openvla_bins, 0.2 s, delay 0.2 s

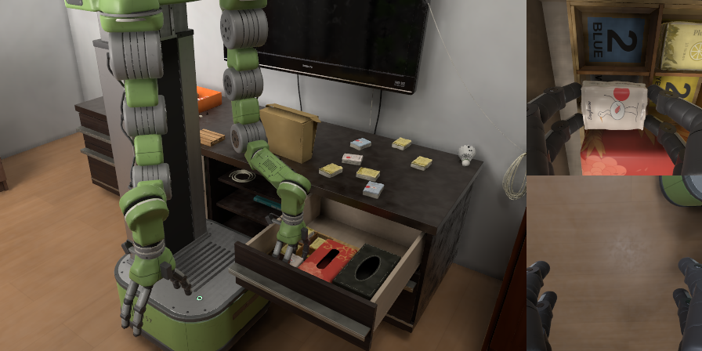R -230 285 1007, 0 88 47, 59 -38 71, 126, tips 18 -74 147, 18 74 147, -18 74 147, -18 -74 147. L 84 258 1382, 0 88 47, 59 -38 71, 64, tips 18 40 147, 18 -40 147, -18 -40 147, -18 40 147. Base. Camera 1271, 0 -88 -47

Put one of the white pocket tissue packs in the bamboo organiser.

128 128 128 128 128 128 255 128 128 128 128 128 128 128 128 128 128 128 128 128 128 128 128 128 128 150 128 133 129 128 123 128 128 123 129 128 132 129 128 128 128
